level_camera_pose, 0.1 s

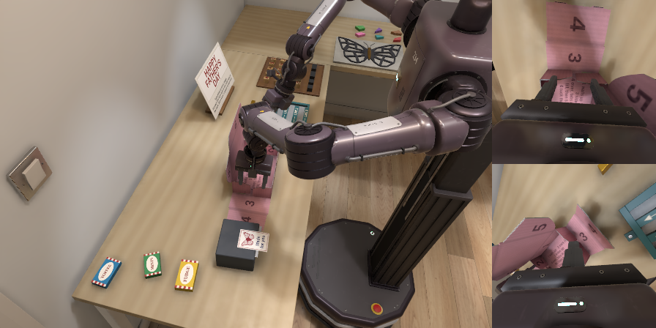R 95 811 968, -38 91 -16, 71 40 58, 0. L 41 867 715, -2 100 1, -98 -2 19, 66. Base. Camera 939, 2 74 68, 100 -2 0
R524703492462591484571540558000 L510717429498600501402498519066 B500500500

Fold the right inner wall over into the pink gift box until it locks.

R522704504450585481547545576000 L510719428499600500402499519066
